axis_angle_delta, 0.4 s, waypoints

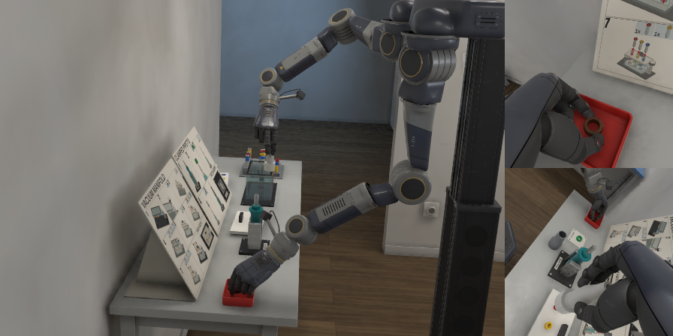R 454 -319 276, 0 0 -100, 2 100 0, 16, tips 15 29 124, 23 60 125, 6 60 125, -11 43 56, -22 42 51. L 503 169 20, 34 -33 -88, -70 -72 0, 11, tips 15 -29 124, 16 -64 125, 7 -45 63, -10 -43 56, -22 -41 51. Base. Camera 365 1765 831, 7 -96 -28, -100 -8 3

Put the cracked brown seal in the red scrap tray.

right position: 0.0 0.0 0.0; gripper: 0.1; thumb: 0.1 1.4 -0.4; index: -0.1 -0.7 -0.2; middle: 0.1 -0.6 -0.2; ring: 0.0 0.0 0.0; little: 0.1 0.0 0.0
left position: 0.0 0.0 0.2; rotation: 0.34 0.37 0.87 0.1; gripper: 1.0; thumb: 0.0 0.1 0.0; index: 0.0 -0.1 0.0; middle: 0.0 0.0 0.0; ring: 0.0 0.0 0.0; little: 0.0 0.0 0.0
base: 0.0 0.0 0.0
